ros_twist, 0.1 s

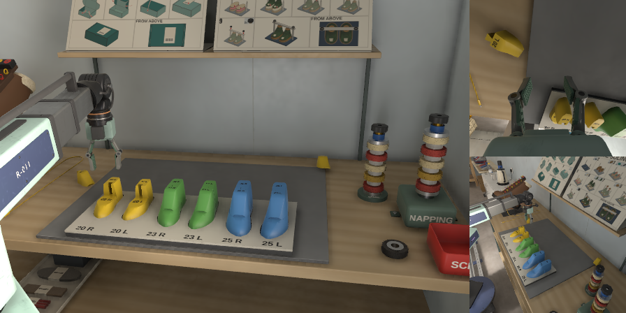R 515 431 78, -3 -2 -100, 79 -61 -1, 59. Base. Camera 38 -641 532, 63 68 -37, 73 -68 -2

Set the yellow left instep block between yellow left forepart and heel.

twist: {linear: {x: -0.049, y: 0.176, z: -0.030}, angular: {x: 0.07, y: -0.03, z: 1.45}}
gripper: {position: 0.059}
cmd_vel: {linear: {x: 0.000, y: 0.000}, angular: {z: 0.00}}
